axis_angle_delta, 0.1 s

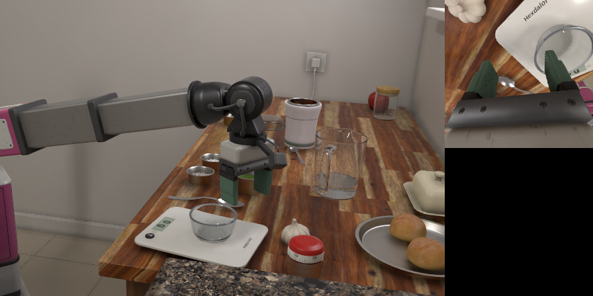R 664 506 97, 3 1 -100, 9 -100 0, 72. Camera 1355 -30 482, -78 54 -32, 56 83 4

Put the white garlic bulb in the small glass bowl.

position: 3.4 3.9 0.0; rotation: -0.07 1.00 -0.07 0.8
